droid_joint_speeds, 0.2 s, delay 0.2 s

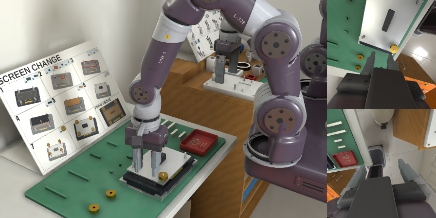R joints 0 -8 34 112 0 42 0, 345 -187 177, 0 0 -100, 0 -100 0, 94. L joints 20 10 31 116 0 23 -99, 339 291 88, 0 0 -100, -98 -19 0, 36. Torso joints 692. Base. Camera -127 947 682, 47 -75 -47, -84 -54 1

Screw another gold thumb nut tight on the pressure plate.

[0.00, 0.00, 0.00, 0.00, 0.00, 0.00, 0.00, 0.00, 0.08, 0.16, -0.06, -0.22, 0.01, 0.13, 1.65, 0.61, 0.000, 0.000, 0.000, 0.00]
